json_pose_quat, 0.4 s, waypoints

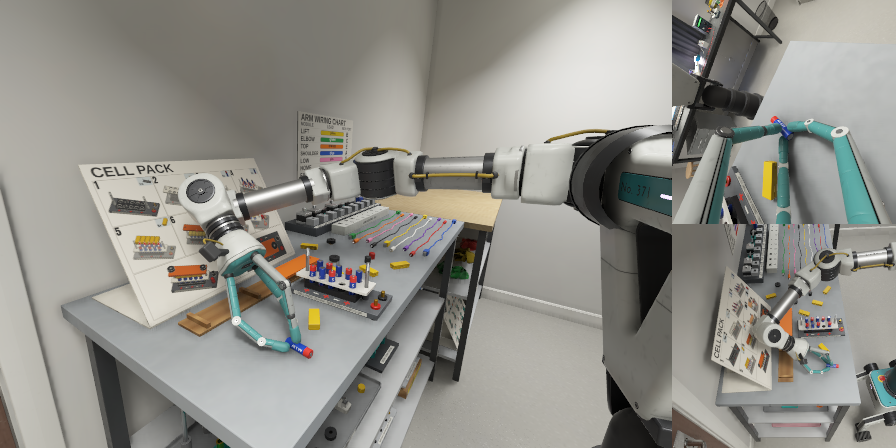R 484 30 15, -72 18 -67, 65 -16 -74, 12, tips 0 -10 198, 12 6 199, -12 6 199. Base. Camera 278 393 325, 35 -90 -27, -93 -37 5
{"arm": {"position": [0.484, 0.030, 0.015], "rotation": [0.319, -0.720, -0.564, 0.250], "gripper": 0.012, "thumb": [0.000, -0.010, 0.198], "index": [0.012, 0.006, 0.199], "middle": [-0.012, 0.006, 0.199]}, "base": [0.000, 0.000, 0.000]}

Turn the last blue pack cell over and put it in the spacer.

{"arm": {"gripper": 0.013, "thumb": [0.000, -0.013, 0.199], "index": [0.011, 0.007, 0.200], "middle": [-0.010, 0.007, 0.200]}}
